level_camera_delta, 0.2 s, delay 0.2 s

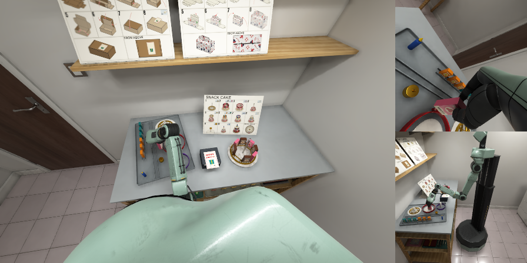R -257 714 479, -2 90 44, -100 -1 -3, 4, tips 20 38 148, 22 70 150, 8 53 80, -14 50 71. Base. Head -43 52. Camera 1641, 0 79 62, 100 0 0

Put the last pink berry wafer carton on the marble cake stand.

R561486492500533500496t501509497i502491497m500501496r500501497 B500500500
